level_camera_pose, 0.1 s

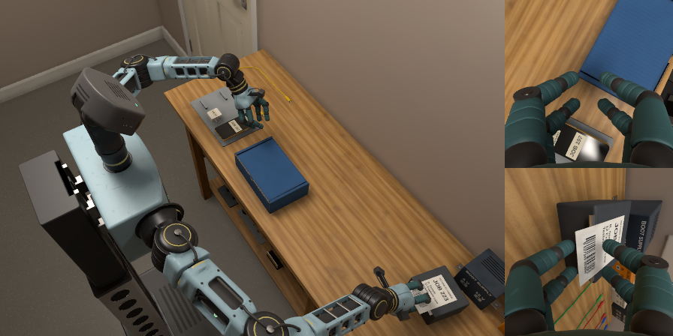R 406 1167 387, 73 64 24, 61 -77 20, 30, tips 18 -23 131, 19 23 131, -19 23 131, -19 -23 131. L -9 1100 974, 44 86 -26, -53 1 -85, 22, tips 19 19 131, 19 -19 131, -19 -19 131, -19 19 131. Base. Camera 1252, -2 82 58, 100 3 0
R601792347573564524561423520030t500500500i500500500m500500500r500500500 L498775493544586474447501415022t500500500i500500500m500500500r500500500 B500500500

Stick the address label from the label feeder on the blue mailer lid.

R602792347573564524561423520030m500499501 Li500499500r500501500
